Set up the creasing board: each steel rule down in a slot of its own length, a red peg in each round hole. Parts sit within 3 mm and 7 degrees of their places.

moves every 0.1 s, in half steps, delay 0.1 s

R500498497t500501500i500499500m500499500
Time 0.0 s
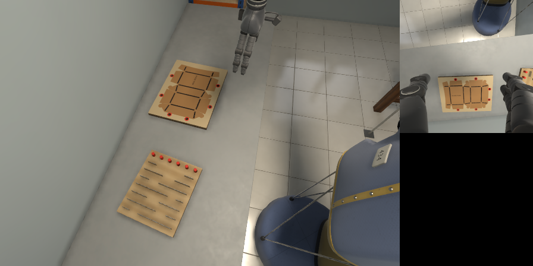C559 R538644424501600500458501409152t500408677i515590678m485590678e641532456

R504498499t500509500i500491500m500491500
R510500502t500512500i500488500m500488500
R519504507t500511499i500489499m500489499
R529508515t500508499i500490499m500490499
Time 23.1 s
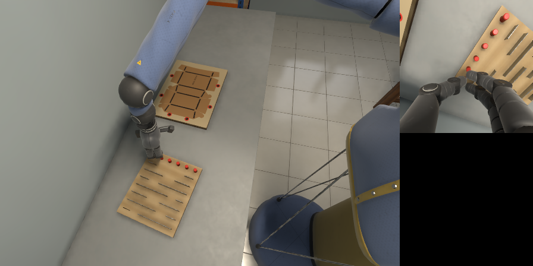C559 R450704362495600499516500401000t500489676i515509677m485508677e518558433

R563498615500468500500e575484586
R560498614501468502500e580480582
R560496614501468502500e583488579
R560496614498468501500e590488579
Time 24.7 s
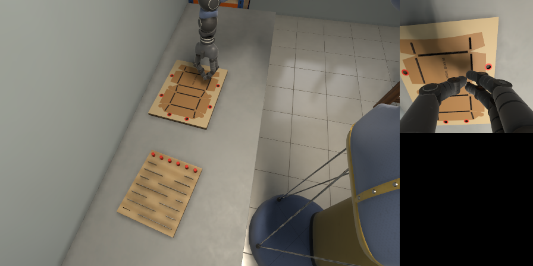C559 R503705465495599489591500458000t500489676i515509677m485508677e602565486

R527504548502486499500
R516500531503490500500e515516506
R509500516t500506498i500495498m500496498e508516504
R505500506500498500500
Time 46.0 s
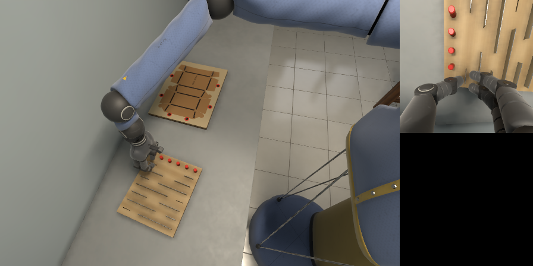C559 R440712348500600500460500408010t500483676i515516678m485516678e510589420

R502498499
R500502500
R498510501
R498516501
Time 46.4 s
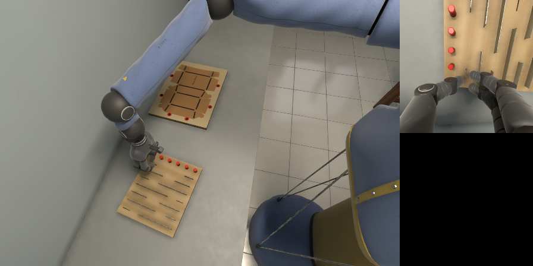C559 R440712348500600500460500408010t500483676i515516678m485516678e510590420

R500520500
R500516497
R502512496
R502506499
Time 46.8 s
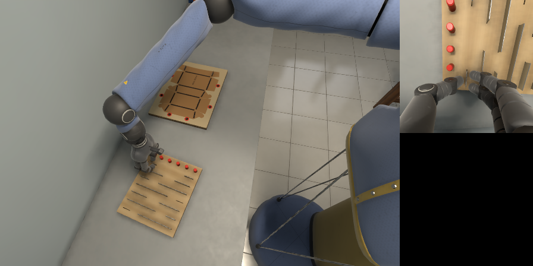C559 R439717348500600500460500408010t500483676i515516678m485516678e510592419

R502504499
hold
hold
Rt500503500i500497500m500496500
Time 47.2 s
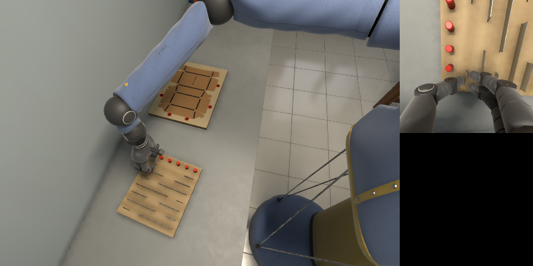C559 R439718349500600500460500408010t500483676i515516678m485516678e510593419

Rt500504500i500496500m500495500
Rm500495500
Rt500505500i500496500m500495500
Rt500505500i500496500m500495500
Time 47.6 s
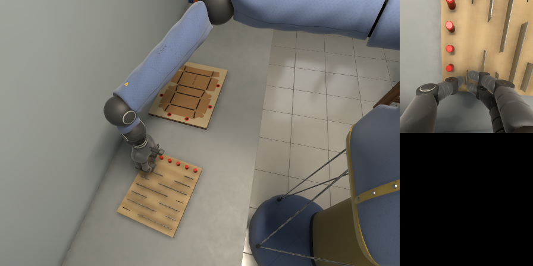C559 R439718349500600501460501408004t500485677i515512678m485511678e510592419

Rt500505500i500496501
Ri500499500m500499499
Rt500504498i500498499m500497498
Rt500508496i500496497m500494497
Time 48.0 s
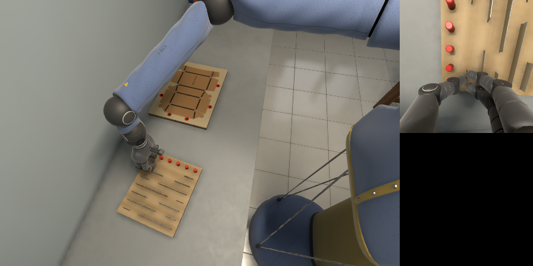C559 R439717349500600501460501408000t500487677i515510678m485510678e510592419

Rt500510495i500494497m500492497
Rt500509496
R503492497i500494497m500492497
R503484497
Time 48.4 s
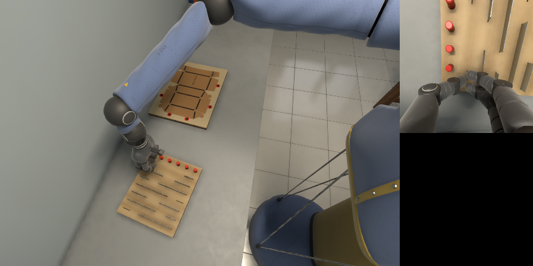C559 R439717348500600500460500408000t500489676i515509677m485508678e510592419

R502476499i500494498
R503470500
R504464507500494500500
R505464519500488500500
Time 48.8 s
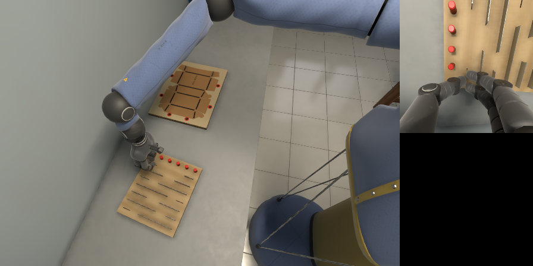C559 R440712349500600500462500408000t500489676i515509678m485508678e511589421

R507470536501478502500e513470528
R511480553500468503500
R513484578500456503500
R519490597501444504500
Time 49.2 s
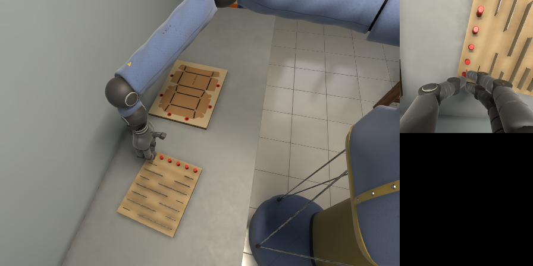C559 R442707362498600500485500401000t500489676i515509678m485508678e516583431

R519494604501440504500e554474570
R519496604500440506500e553474566
R518496602500440506500
R518496602498440504500
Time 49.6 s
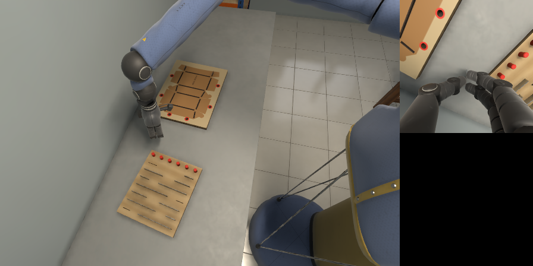C559 R445706385494600498532500405000t500489676i515509678m485508678e529577447

R518500605498440504500
R517502604498440504500e553482547
R516502596498444504500e548480538
R514504585498450504500
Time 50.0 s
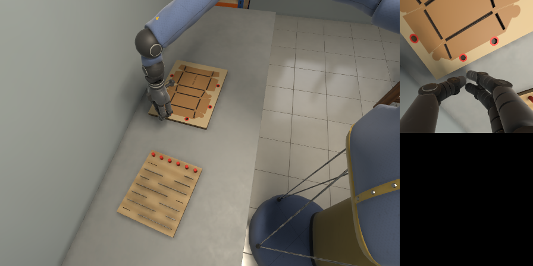C559 R449707409493599493570499429000t500489676i515509678m485508678e541572458

R513506568498458504500
R510504552500468503500
R506504535500478500500
R504504520500486500500
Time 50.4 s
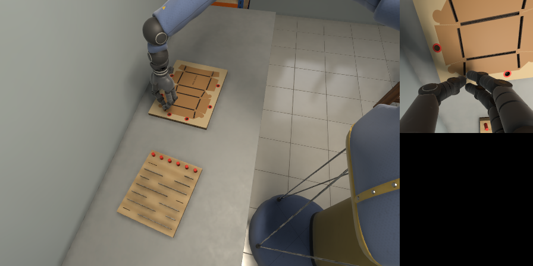C559 R451709421494599489586500449000t500489676i515509678m485508678e546571462

R504500507
hold
R502496499
hold
R502498499
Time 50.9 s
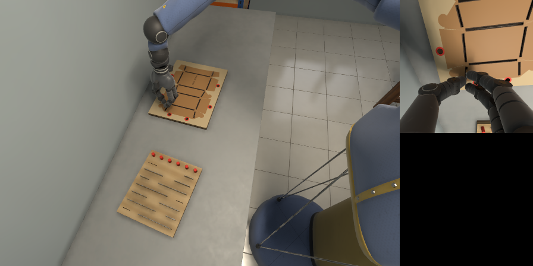C559 R452710423494599489587500451000t500489676i515509678m485508678e547571462

R502508496
R500516494i500493497m500493498
R500516497500498500500
R502510499
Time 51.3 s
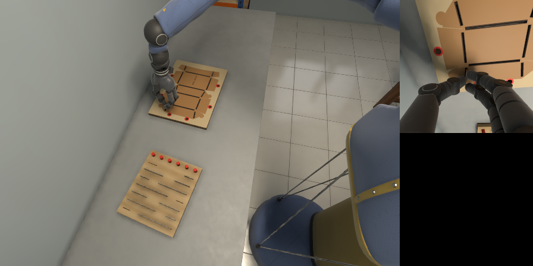C559 R451713423494599489588500452000t500489676i515509677m485508678e546573462

R503506497
R503502497
hold
R503498500
